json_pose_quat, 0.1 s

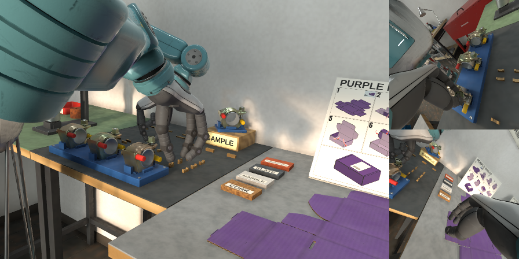R 397 -180 147, 1 0 -100, 98 18 1, 16, tips 15 31 124, 21 62 125, 4 63 125. L 432 93 100, -1 -1 -100, 99 -12 -1, 5, tips 15 -32 124, 17 -58 126, 7 -45 62. Base. Camera 181 -684 335, 42 87 -25, 90 -42 6
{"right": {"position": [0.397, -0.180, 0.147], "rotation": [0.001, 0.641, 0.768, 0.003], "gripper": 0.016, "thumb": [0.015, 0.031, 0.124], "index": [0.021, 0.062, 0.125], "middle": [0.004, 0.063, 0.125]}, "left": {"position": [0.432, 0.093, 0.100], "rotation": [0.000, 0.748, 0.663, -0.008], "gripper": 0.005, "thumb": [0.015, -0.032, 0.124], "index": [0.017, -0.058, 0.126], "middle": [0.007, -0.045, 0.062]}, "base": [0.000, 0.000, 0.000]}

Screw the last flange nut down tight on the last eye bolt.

{"right": {"position": [0.396, -0.179, 0.147], "gripper": 0.017, "index": [0.021, 0.063, 0.125]}, "left": {"position": [0.434, 0.094, 0.100], "rotation": [0.000, 0.838, 0.546, -0.001], "gripper": 0.000, "thumb": [0.017, -0.047, 0.119], "index": [0.018, -0.042, 0.120]}}
